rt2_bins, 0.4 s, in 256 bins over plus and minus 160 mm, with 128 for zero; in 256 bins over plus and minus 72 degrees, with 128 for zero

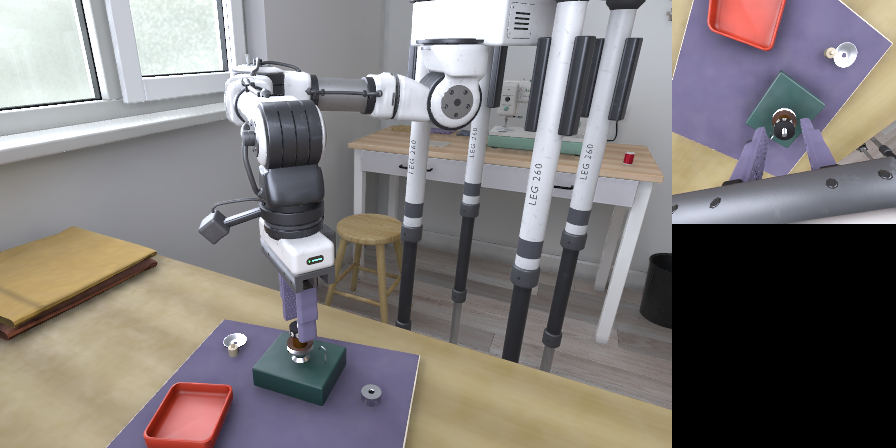R 719 149 94, -1 1 -100, -25 -97 0, 39. Camera 973 508 399, -61 -70 -38, -75 66 0

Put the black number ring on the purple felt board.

0 127 128 127 128 128 128 208
